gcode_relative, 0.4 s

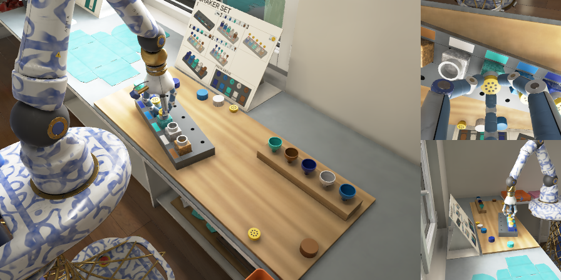R 411 92 102, 2 1 -100, 39 92 2, 24, tips 0 -20 145, 17 10 145, -18 10 146. Base. Camera -40 -661 798, 47 55 -69, 75 -66 -2

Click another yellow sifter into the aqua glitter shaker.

G91 G1 X1.9 Y-0.6 Z15.9 A-0.2 B0.3 C0.2 S29.5
M100 (thumb) 0.0 -11.7 3.3
M100 (index) 12.2 7.2 5.6
M100 (middle) -12.9 7.2 5.3
